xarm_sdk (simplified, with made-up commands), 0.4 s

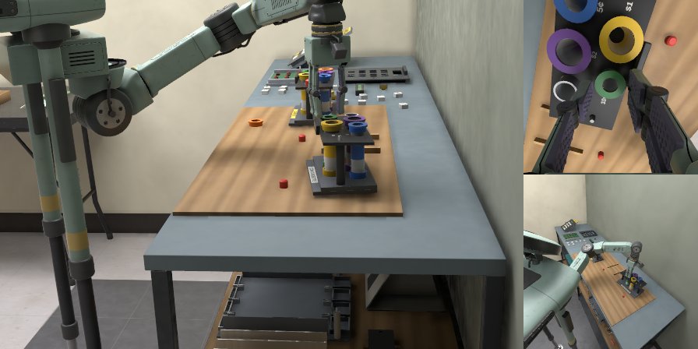R 617 -347 162, 0 0 -100, -97 23 0, 40. Base. Camera -180 -1604 502, 43 85 -31, 89 -46 -5
arm.set_servo_cartesian([617.0, -346.9, 162.4, -180.0, 0.1, -103.2])
arm.set_gripper_position(284)
base.move(0.0, 0.0, 0.0)

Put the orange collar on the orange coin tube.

arm.set_servo_cartesian([627.2, -278.4, 167.3, -179.8, 0.1, -104.4])
arm.set_gripper_position(397)
base.move(0.1, 0.2, 0.0)
